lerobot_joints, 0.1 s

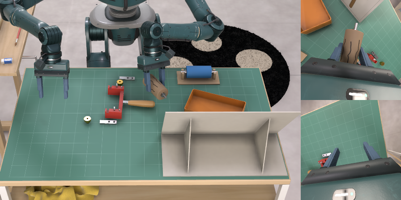R joints 94 44 -84 80 -104 83 -136, 615 -285 162, 37 -4 -93, -15 -99 -1, 74. L joints 71 20 -62 93 -132 101 86, 558 76 116, 43 3 -90, 42 -90 16, 49. Torso joints 343. Base. Camera 1904 -114 1344, -72 9 -69, 11 99 2
{"right_j1.pos": 93.9, "right_j2.pos": 44.3, "right_j3.pos": -83.8, "right_j4.pos": 79.5, "right_j5.pos": -103.5, "right_j6.pos": 82.9, "right_j7.pos": -136.1, "right_grip.pos": 67, "left_j1.pos": 71.4, "left_j2.pos": 19.8, "left_j3.pos": -62.4, "left_j4.pos": 93.0, "left_j5.pos": -131.7, "left_j6.pos": 101.0, "left_j7.pos": 85.6, "left_grip.pos": 44, "t1.pos": 343.1, "forward.pos": 0.0, "left.pos": 0.0, "turn_left.pos": 0.0}

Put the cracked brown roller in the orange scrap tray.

{"right_j1.pos": 93.9, "right_j2.pos": 44.3, "right_j3.pos": -83.8, "right_j4.pos": 79.6, "right_j5.pos": -103.5, "right_j6.pos": 82.9, "right_j7.pos": -136.0, "right_grip.pos": 67, "left_j1.pos": 70.2, "left_j2.pos": 25.7, "left_j3.pos": -60.2, "left_j4.pos": 94.6, "left_j5.pos": -132.5, "left_j6.pos": 101.0, "left_j7.pos": 88.9, "left_grip.pos": 35, "t1.pos": 343.2, "forward.pos": 0.1, "left.pos": 0.0, "turn_left.pos": 0.0}
